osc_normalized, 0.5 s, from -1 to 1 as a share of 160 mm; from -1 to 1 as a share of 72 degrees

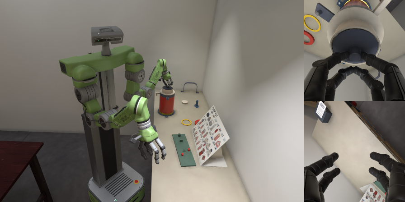R 640 -223 427, 40 -2 -91, -91 7 -40, 64, tips 19 -40 146, 18 40 146, -18 40 146, -18 -40 146. L 53 674 300, 11 39 -91, -97 25 -1, 19, tips 19 18 146, 18 -16 147, -18 -7 146, -18 4 147. Base. Camera 1053 -722 1086, -57 66 -49, 75 67 2

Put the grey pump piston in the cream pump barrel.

[0.000, 0.000, 0.000, 0.000, 0.000, 0.000, -0.02, 0.000, 0.000, 0.000, 0.000, 0.000, 0.000, 0.000, 0.000, 0.000, 0.000, 0.000, 0.000, 0.002, 0.000, -0.041, 0.000, 0.000, 0.000, 0.61, 0.000, 0.074, 0.021, 0.000, -0.104, 0.036, 0.000, -0.101, 0.040, 0.000, 0.105, 0.046, 0.000, 0.000, 0.000]
